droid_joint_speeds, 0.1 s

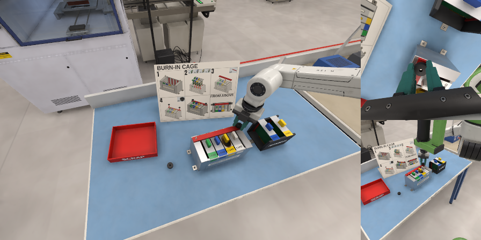R joints 67 85 -112 91 -96 68 82, 766 -174 140, 0 0 -100, -83 -55 0, 24. Torso joints 617. Base. Camera 512 173 649, 56 -17 -81, -29 -96 0

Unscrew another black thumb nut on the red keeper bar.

[-0.03, 0.06, -0.07, 0.00, 0.07, -0.08, -2.24, 0.80, 0.000, 0.000, 0.000, 0.00]
